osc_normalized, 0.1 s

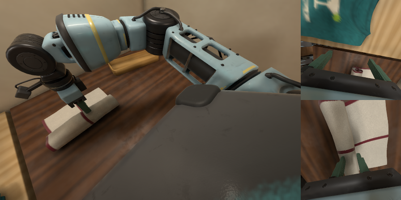R 522 -31 893, -2 1 -100, 100 -1 -2, 35. L 432 255 966, 0 0 -100, 100 0 0, 110. Base. Camera 189 -54 1220, 42 -43 -80, -72 -69 0

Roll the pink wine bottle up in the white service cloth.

[0.078, -0.001, -0.003, 0.000, 0.000, 0.000, 0.37, 0.000, 0.000, 0.000, 0.000, 0.000, 0.000, -0.99, 0.000, 0.000, 0.000]
